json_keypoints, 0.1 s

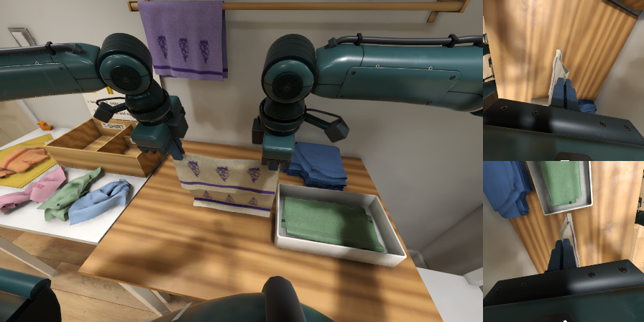R 425 -1 1040, 28 -1 -96, -96 0 -28, 2. L 423 218 1038, 29 0 -96, 96 -1 29, 2. Base. Head 10 40. Camera 113 15 1300, 76 13 -64, 17 -99 0
{"right": {"points": [390.9, -0.7, 1154.7, 435.7, -1.5, 1042.9, 414.2, -1.4, 1036.5]}, "left": {"points": [388.3, 217.6, 1153.1, 434.1, 217.7, 1041.6, 412.7, 217.9, 1035.1]}, "base": [0.0, 0.0, 0.000], "head": [0.173, 0.696]}

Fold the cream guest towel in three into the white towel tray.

{"right": {"points": [384.7, -9.8, 1194.2, 435.2, -10.4, 1084.9, 416.4, -10.3, 1078.0]}, "left": {"points": [381.1, 208.3, 1192.5, 433.3, 208.7, 1083.9, 413.2, 208.8, 1076.4]}, "base": [0.0, 0.1, 0.000]}
